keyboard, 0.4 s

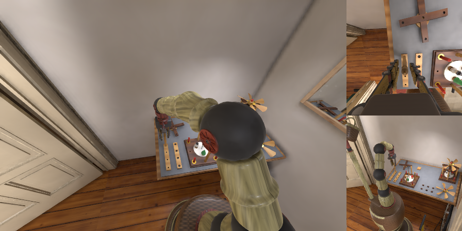R -57 670 447, 0 100 0, 99 0 15, 34. Base. Camera 825, 0 72 69, 100 0 0

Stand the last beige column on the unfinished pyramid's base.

> f37 s1
